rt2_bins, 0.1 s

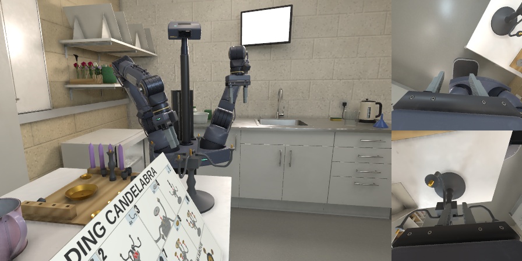R 521 -146 1111, 14 31 -94, -91 41 0, 26. L 304 197 1244, 11 0 -99, 0 -100 0, 60. Base. Camera 1343 -249 1330, -96 22 -20, 22 97 -1

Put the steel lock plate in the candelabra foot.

0 110 127 128 127 127 131 102 128 128 128 128 128 128 116 128 128 128
